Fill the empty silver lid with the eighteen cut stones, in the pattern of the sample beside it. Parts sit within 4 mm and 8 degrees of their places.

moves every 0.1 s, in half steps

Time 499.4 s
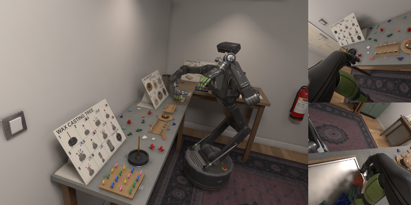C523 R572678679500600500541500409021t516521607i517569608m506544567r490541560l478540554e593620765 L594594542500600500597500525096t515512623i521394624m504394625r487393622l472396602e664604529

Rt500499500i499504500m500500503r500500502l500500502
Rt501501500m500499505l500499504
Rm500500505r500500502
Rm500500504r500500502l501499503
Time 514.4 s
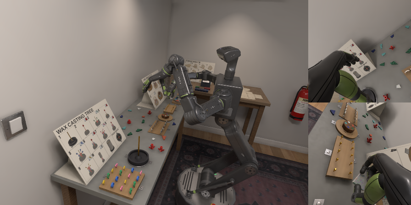C523 R551666660500600499439500421017t517524607i517568608m506545562r490543556l478542551e637614696 L508594506500600500595500468096t515512623i521394624m504394625r487393622l472396602e559604457

R524502526500490500500
R537502543500484500500
R548502559500476500500
R558502573500470500500
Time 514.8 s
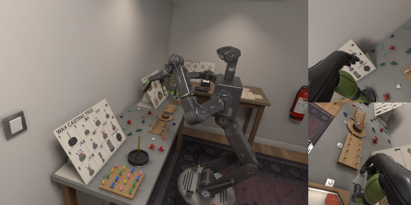C523 R560666671500600499451500413017t517524607i517568608m506545562r490543556l478542551e642614697 L508594506500600500595500468096t515512623i521394624m504394625r487393622l472396602e559604457

R567502581500468500500
R570504584500466500500
R567508581502466499500
R555520567502470499500
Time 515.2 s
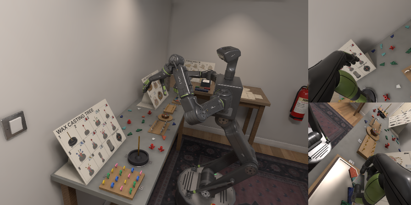C523 R574667689499600499474499403017t517524607i517568608m506545562r490543556l478542551e648613697 L508594506500600500595500468096t515512623i521394624m504394625r487393622l472396602e559604457

R542534550501474498500
R524538526501482498500e492498500
R511534509502490499500e492500500
R502518501
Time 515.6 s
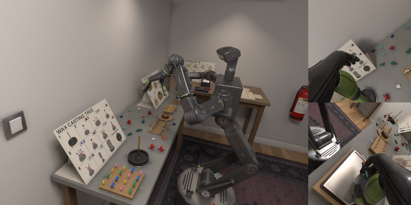C523 R579674694500600500486500401017t517524607i517568608m506545562r490543556l478542551e648614697 L508594506500600500595500468096t515512623i521394624m504394625r487393622l472396602e559604457

R501508498500498500500
hold
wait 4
R499500498
hold
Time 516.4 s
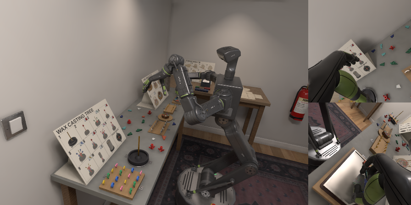C523 R578674694500600499486499401017t517524607i517568608m506545562r490543556l478542551e647614697 L508594506500600500595500468096t515512623i521394624m504394625r487393622l472396602e559604457

hold
hold
R501502498
R500506494
R498508492500502500500
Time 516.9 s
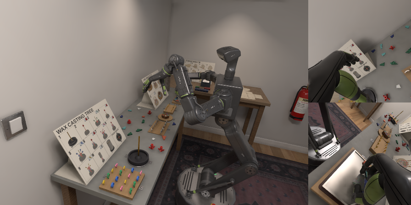C523 R578675693500600499486499401017t517524607i517568608m506545562r490543556l478542551e647614697 L508594506500600500595500468096t515512623i521394624m504394625r487393622l472396602e559604457

R498510492
R501510496
R502510499
R502510499
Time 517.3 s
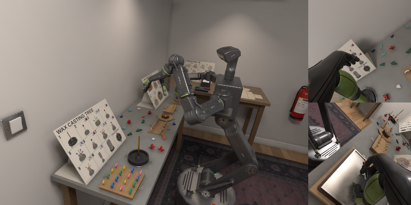C523 R578677693500600499485499401017t517524607i517568608m506545562r490543556l478542551e647615697 L508594506500600500595500468096t515512623i521394624m504394625r487393622l472396602e559604457

R500508500
R499504502
R499502502
R497500503
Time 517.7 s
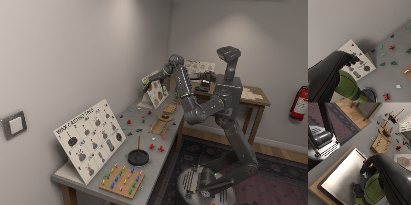C523 R577678693500600499485499401017t517524607i517568608m506545562r490543556l478542551e646616697 L508594506500600500595500468096t515512623i521394624m504394625r487393622l472396602e559604457

R497500503
R497500503
R499500502
hold
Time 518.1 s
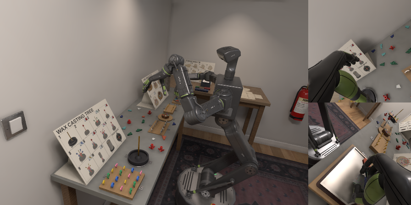C523 R576677694500600499485499401017t517524607i517568608m506545562r490543556l478542551e645616697 L508594506500600500595500468096t515512623i521394624m504394625r487393622l472396602e559604457

R502502499
hold
hold
hold
hold
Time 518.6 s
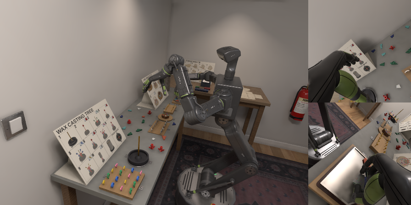C523 R576677694500600499485499401017t517524607i517568608m506545562r490543556l478542551e645616697 L508594506500600500595500468096t515512623i521394624m504394625r487393622l472396602e559604457

R502502499t499504498i501495498
Rt500501499i501498499
Rt500499500i500501500
Rt500496500i499503500
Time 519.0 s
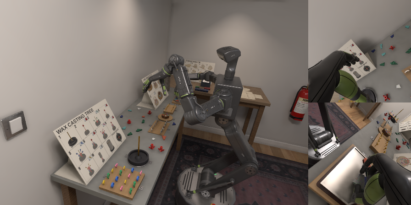C523 R576677694500600499485499401017t516524607i517568608m506545562r490543556l478542551e645616697 L508594506500600500595500468096t515512623i521394624m504394625r487393622l472396602e559604457

Ri499504500
Rt500498500i499504500m500499504r500498504l501498502
Rm500499506r500499503l500499503
Rt500501499m500500507r500498507l500498505
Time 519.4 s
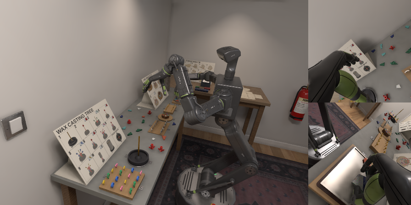C523 R576677694500600499485499401022t516521607i516572608m506544567r490542559l478541554e645616697 L508594506500600500595500468096t515512623i521394624m504394625r487393622l472396602e559604457

Ri500500499m500500506r500500504
Rm500500505r500500504
Rm500500504r500500502l501500502
R499500498t501505500i501495500r500499503l501500503
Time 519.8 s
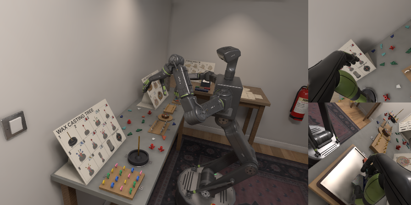C523 R576677694500600499485499401021t516522606i517572607m506544574r490541564l479539557e645616697 L508594506500600500595500468096t515512623i521394624m504394625r487393622l472396602e559604457

R496486493500504500500t501505499i501495499m500500501r500499502l501500502
R490470480500510500500t500504500i500497500r500499502l500500502
R473470456500518500500t500506498i501494498m500500499r500500499l500500499
R453478432500526500500t500500501i500500501m500500501r500500501l500500501
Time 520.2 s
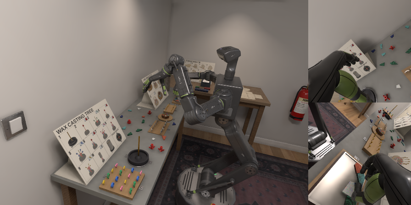C523 R572672687500600500475500403011t517528605i518565606m506544574r490540565l479539559e646615697 L509594506500600500595500468096t515512623i521394624m504394625r487393622l472396602e559604457

R440486413500530500500t500503499i501495499m500500499r500500499l500500499
R432494401500534500500t500497501i499502501m500500501r500500501l500500501e477496498
R431498397501536502500
R431500397499536502500i499503501
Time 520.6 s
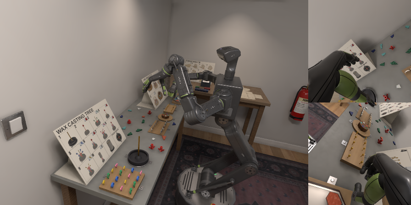C523 R556671666500600500451501413014t517526606i517567607m506544574r490540566l479539560e640615697 L508594506500600500595500468096t515512623i521394624m504394625r487393622l472396602e559604457

R433502397498536501500
R431500397500536500500
R429500398501536502500
R431502399499534502500e422500475
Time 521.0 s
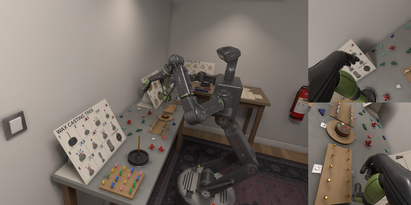C523 R541671643501600500430501429014t517526606i517567608m506544575r490540566l479539560e626617693 L508594506500600500595500468096t515512623i521394624m504394625r487393622l472396602e559604457

R431502399499534502500e416496468
R431502399501536502500
R431502397501536502500
R431500399501536502500
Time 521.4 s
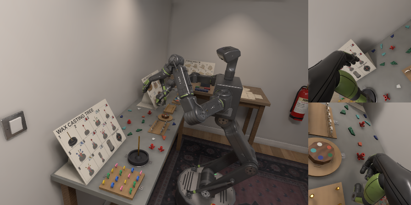C523 R525671620500600500413500450015t517526606i517567608m506544575r490540566l479539560e606618684 L508594506500600500595500468096t515512623i521394624m504394625r487393622l472396602e559604457

R429502400500538500500
R429502400500538500500
R432502401501536502500e413498400
R432502401501536502500
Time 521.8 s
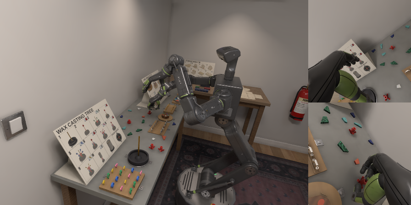C523 R509670598500600499403500475015t517526606i517567608m506544575r490540566l479539560e587620665 L508594506500600500595500468096t515512623i521394624m504394625r487393622l472396602e559604457

R432506401502536501500
R432512403502536501500
R443526417501534502500
R454540434501528502500
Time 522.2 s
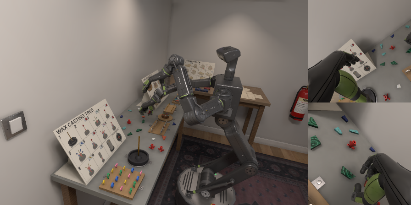C523 R495674577500600499400500500015t517526606i517567608m506544575r490540566l479539560e574621637 L508594506500600500595500468096t515512623i521394624m504394625r487393622l472396602e559604457

R473546464501520502500e487508418
R490540488502514501500
R499526502
R503512503500502500500
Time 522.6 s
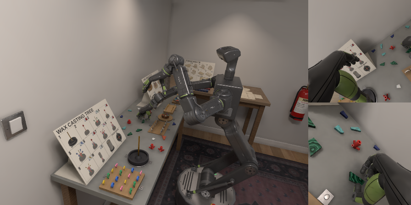C523 R492681574500600500400500509015t517526606i517567608m506544575r490540566l479539560e573624625 L508594506500600500595500468096t515512623i521394624m504394625r487393622l472396602e559604457

R503502503
hold
hold
hold
R503500503
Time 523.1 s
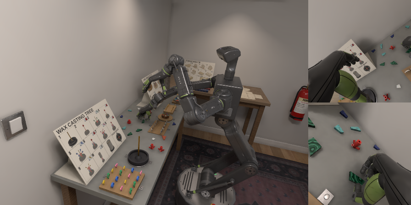C523 R493681574500600500400500509015t517526606i517567608m506544575r490540566l479539560e573624625 L508594506500600500595500468096t515512623i521394624m504394625r487393622l472396602e559604457

R504500505
hold
hold
hold
R502504499
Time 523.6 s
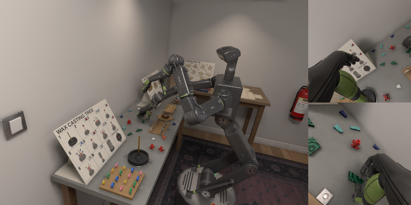C523 R493681574500600500400500509015t517526606i517567608m506544575r490540566l479539560e573624626 L508594506500600500595500468096t515512623i521394624m504394625r487393622l472396602e559604457

R500508500
R500512500500498500500
R501512502
R502512501
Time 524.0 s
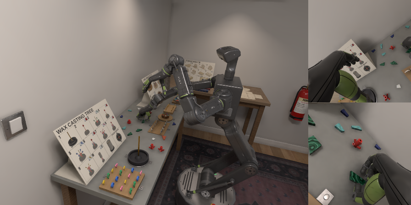C523 R492683574500600500400500508015t517526606i517567608m506544575r490540566l479539560e573625625 L508594506500600500595500468096t515512623i521394624m504394625r487393622l472396602e559604457

R502512501
R502512501
R502512501
R502510501
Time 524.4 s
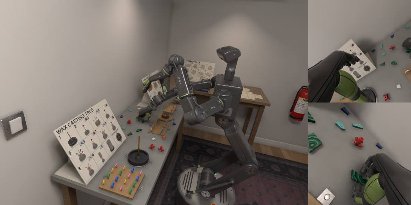C523 R492685574500600500400500508014t517526606i517567608m506544575r490540566l479539560e573626624 L508594506500600500595500468096t515512623i521394624m504394625r487393622l472396602e559604457

R502500501
hold
Ri500501500
hold
hold
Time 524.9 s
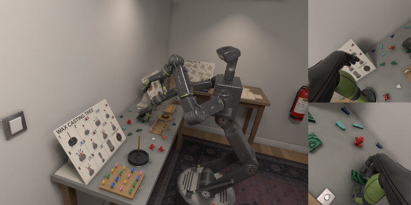C523 R492685574500600500400500508015t517526606i517568607m506544575r490540566l479539560e573626624 L508594506500600500595500468096t515512623i521394624m504394625r487393622l472396602e559604457

hold
R504496499
R504492499t500505500i500495500
hold
Ri501495500
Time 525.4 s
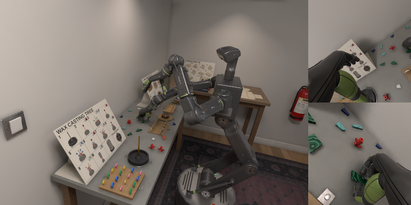C523 R492684574500600500400500508010t517529606i518565608m506544575r490540566l479539560e573626624 L508594506500600500595500468096t515512623i521394624m504394625r487393622l472396602e559604457

R502500501i501495500
Rt500501500i500495500
Rt500502500i500495500
Rt500499500i500499500
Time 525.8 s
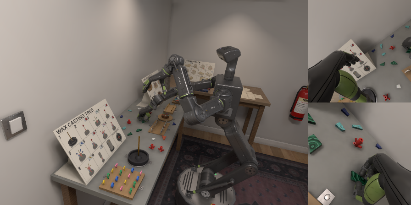C523 R492684574500600500400500508006t517531607i518560608m506544575r490540566l479539560e573626624 L508594506500600500595500468096t515512623i521394624m504394625r487393622l472396602e559604457

Rt501502498i501498498m500500498r500500498l500500498
Rt501503498i501497498m500500497r500500497
Rt501504498i501496498m500500497l501500497
Rm500500497r500500497
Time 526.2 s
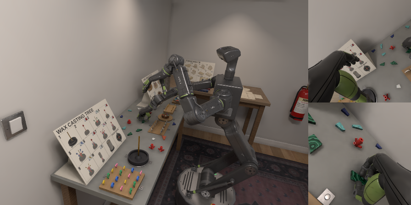C523 R492684574500600500400500508006t518531606i519561608m506544571r490540563l479539557e573626624 L508594506500600500595500468096t515512623i521394624m504394625r487393622l472396602e559604457

Rm500500497r500500497l501501498
Rm500500497r500500497l500500498
R502498501t500504498i500494498m500500497r500500497l500500498
R502482501t500507497i501492496m500500497r500500497l500500498
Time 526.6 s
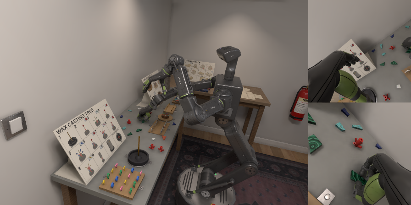C523 R492683574500600500400500508006t518531607i518561608m506544568r491540560l479540554e573626624 L508594506500600500595500468096t515512623i521394624m504394625r487393622l472396602e559604457

R506462507499504502500m500500497l500501498
R519442522499514502500m500500497r500501498l500501498
R533434543500524500500t500506497i501492497l500501498
R553446568499530498500m500501498r499501498e508472571
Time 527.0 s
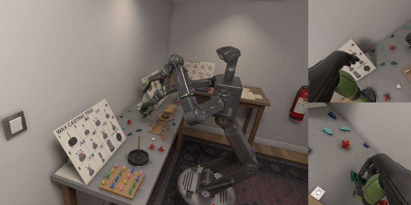C523 R497671580499600500402499521006t517531607i518560608m506544564r491541557l478541552e573621632 L508594506500600500595500468096t515512623i521394624m504394625r487393622l472396602e559604457

R569466586499532498500i501493497r499501499l500501499e516480585
R576486599500534500500t500505497m500501499e525490588
R577498601502536499500t500504497i501495497r500502499
R577502601501536498500t500503498m500500501r500501500l500500501
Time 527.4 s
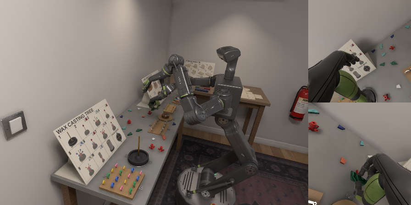C523 R513668601499600500411499545006t517531607i518560609m506545563r490543556l478542551e579620652 L508594506500600500595500468096t515512623i521394624m504394625r487393622l472396602e559604457

R577502601499534498500t500502498i501496498m500499502r500500502l501499502
R577504601499534498500m500499503e548502574
R579504600501536498500r500499502l501499502e551498569
R579502602501536498500m500500502e557498567
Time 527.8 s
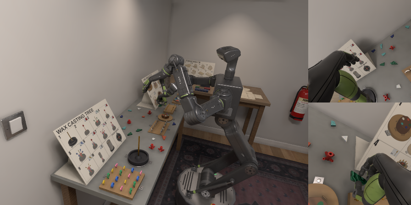C523 R530667623499600500426499567006t517531607i518560608m506544566r490542559l479541554e590621669 L508594506500600500595500468096t515512623i521394624m504394625r487393622l472396602e559604457

R577502601499534498500r500500501e562498563
R577506601499534498500e567498560
R577504601499536498500e570494557
R579504600499536498500e576492553
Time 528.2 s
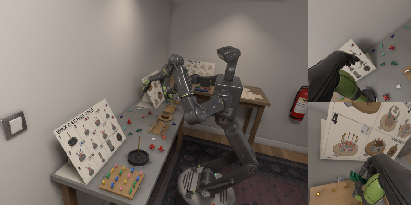C523 R546667645499600500446500584006t517531607i518560608m506544567r490542560l479541554e606621683 L508594506500600500595500468096t515512623i521394624m504394625r487393622l472396602e560604457

R579504600501534498500e580492548
R577502601501534498500e586486544
R576502599500534500500e588482537
R576506599500536500500e593478535
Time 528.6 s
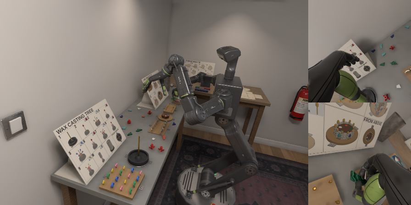C523 R563668667499600500470500595006t517531607i518560608m506544567r490542560l479541554e625619693 L508594506500600500595500468096t515512623i521394624m504394625r487393622l472396602e560604457

R576506597500534500500
R567512589499530498500
R556520573499526498500
R537528548500520500500
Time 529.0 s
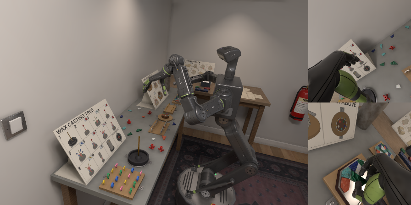C523 R576671685500600500491500600006t518531607i518560609m506544567r490542560l479541554e644616697 L509594506500600500595500468096t515512623i521394624m504394625r487393622l472396602e559604457

R520532526502512499500
R509522510502506499500
hold
hold
hold
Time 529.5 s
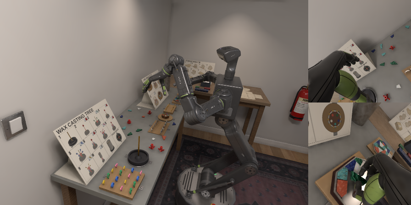C523 R578674687500600500496500600006t518531607i518560609m506544567r490542560l479541554e646616697 L508594506500600500595500468096t515512623i521394624m504394625r487393622l472396602e559604457

hold
hold
R499502498
hold
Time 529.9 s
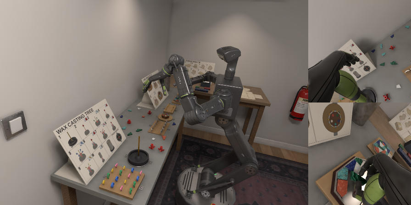C523 R578674687500600501496499600006t518531607i518560609m506544567r490542560l479541554e646616697 L508594506500600500595500468096t515512623i521394624m504394625r487393622l472396602e559604457

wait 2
R502504499
R501506502
R500510506
R499510504
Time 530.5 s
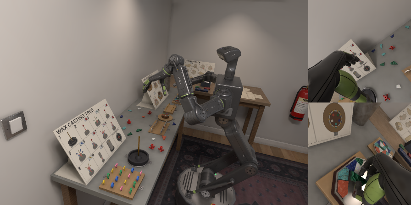C523 R577675687500600501495499600006t518531607i518560609m506544567r490542560l479541554e646617697 L508594506500600500595500468096t515512623i521394624m504394625r487393622l472396602e559604457

R501510502
R502510499
R502510499
R501508502
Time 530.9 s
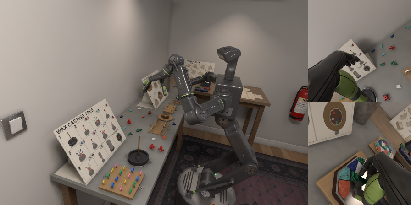C523 R577677687500600500496500600006t518531607i518560609m506544567r490542560l479541554e645617697 L508594506500600500595500468096t515512623i521394624m504394625r487393622l472396602e559604457

R499504502
R499502502
R497500503
hold
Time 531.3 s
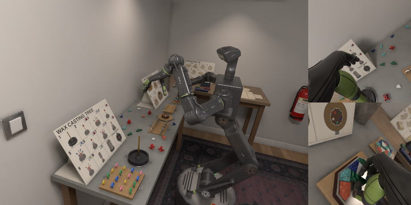C523 R576677688500600500495500600006t518531607i518560609m506544567r490542560l479541554e645617697 L508594506500600500595500468096t515512623i521394624m504394625r487393622l472396602e559604457

hold
hold
Rt499501499i500497499
Rt500501500i500499500
Rt500498500i500502500
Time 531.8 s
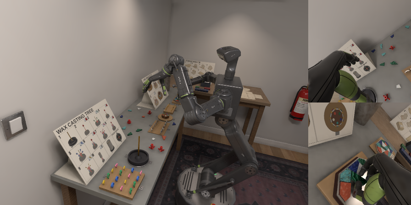C523 R576677688500600501496499600006t517531607i518561609m506544567r490542560l479541554e645617697 L508594506500600500595500468096t515512623i521394624m504394625r487393622l472396602e559604457

Rt500496501i500504500
Rt500497500i499505500m500500501r500500501l500500501
Ri499503499m500500504r500500502l500499502
Rt500501499i500501499m500499505r500500503l500499504
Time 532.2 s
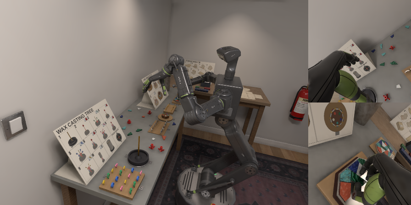C523 R576677688500600501496499600011t517528607i517565608m506544568r490542561l479540555e645617697 L508594506500600500595500468096t515512623i521394624m504394625r487393622l472396602e559604457

Rm500500505r500500503
Rm500500503l500499502
Rm500500502r500500502l500500502
hold
Rr500499501
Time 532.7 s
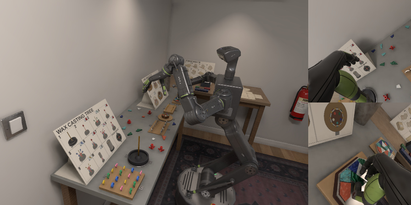C523 R576677688500600501496499600010t517529606i518565608m506543574r490541565l478539560e645617697 L508594506500600500595500468096t515512623i521394624m504394625r487393622l472396602e559604457

Rr500499501
R499494498t499490501i498509500
R498478494500498500500r500499501
R486466481499488498500t499492500i499507500
R467464457500474492500
